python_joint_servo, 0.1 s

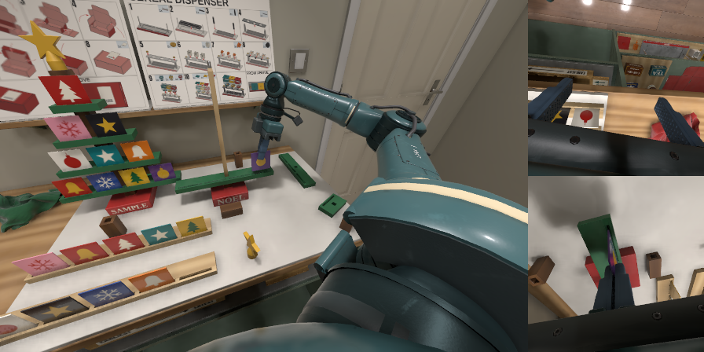R joints 96 73 -82 90 103 -94 -45, 463 -401 157, 10 23 -97, -90 43 1, 1. L joints 73 84 -54 136 91 -95 21, 342 314 145, 25 -1 -97, 49 86 12, 110. Torso joints 297. Base. Head -44 36. Camera 92 -60 440, 58 -56 -59, -69 -72 0
right.servo_j([1.676, 1.272, -1.432, 1.575, 1.798, -1.639, -0.788])
right.gripper.move(0.001)
left.servo_j([1.267, 1.468, -0.941, 2.377, 1.591, -1.653, 0.366])
left.gripper.move(0.110)
torso.move(0.297)
base.move(0.000, 0.000, 0.000)
head.move(-0.765, 0.631)

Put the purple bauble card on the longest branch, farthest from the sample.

right.servo_j([1.650, 1.288, -1.435, 1.591, 1.793, -1.595, -0.798])
right.gripper.move(0.000)
